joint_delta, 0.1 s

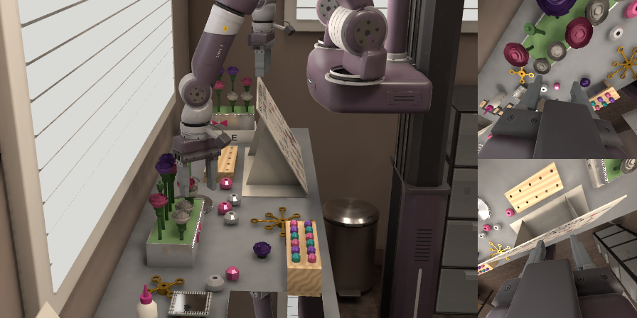R joints 39 21 12 134 0 13 -24, 270 -358 309, 0 0 -100, -26 -97 0, 51. L joints 14 20 71 65 0 25 -68, 405 275 185, 0 0 -100, -81 -58 0, 59. Torso joints 884. Base. Camera 249 1563 741, 5 -93 -35, -100 -5 0

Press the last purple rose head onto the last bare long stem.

R500500500500501499499500 L507453562567498418524500
